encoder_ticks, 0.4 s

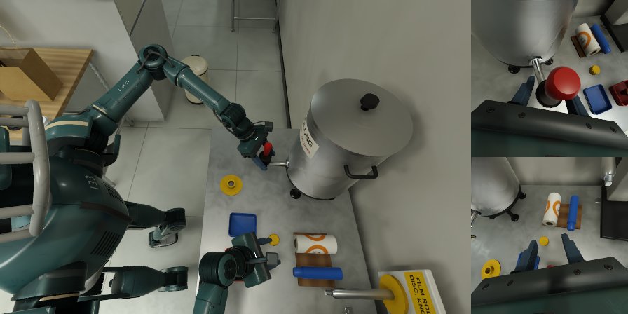R joints 106 45 -103 117 -121 65 72, 533 -132 189, 67 12 -73, 18 -98 0, 48. L joints 109 48 -116 97 -86 35 11, 592 164 159, 53 -42 -74, -62 -78 0, 57. Torso joints 335. Base. Camera 421 -180 839, 8 48 -87, 99 -14 1
3258,2556,875,3381,670,2789,2864,48,3290,2592,731,3155,1065,2452,2178,57,335,0,0,2048

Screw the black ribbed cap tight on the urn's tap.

3257,2556,874,3382,668,2788,2865,48,3352,2508,659,3229,722,2586,2840,57,336,0,0,2048
